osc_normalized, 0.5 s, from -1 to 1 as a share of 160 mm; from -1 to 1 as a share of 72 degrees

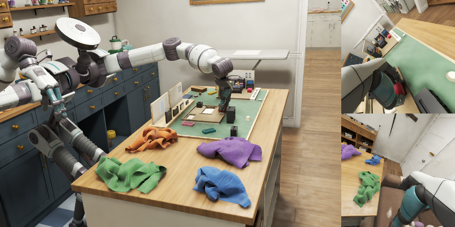R 523 -605 300, 1 1 -100, 93 -36 1, 119, tips 21 -14 152, 30 130 154, 6 130 155. L 885 243 61, -19 -17 -97, 7 -99 15, 33, tips 22 -30 153, 33 -83 155, 9 -84 154. Base. Camera 1431 -1428 670, -43 83 -34, 90 44 -7

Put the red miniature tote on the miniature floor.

[0.000, 0.000, 0.000, 0.000, 0.000, 0.000, -1.00, 0.000, 0.000, 0.000, 0.000, 0.000, 0.000, 0.000, 0.000, 0.000, 0.003, 0.006, -0.044, 0.063, -0.076, 0.007, 0.71, 0.000, -0.006, 0.000, -0.002, 0.013, -0.004, 0.001, 0.012, 0.001, 0.000, 0.000, 0.000]
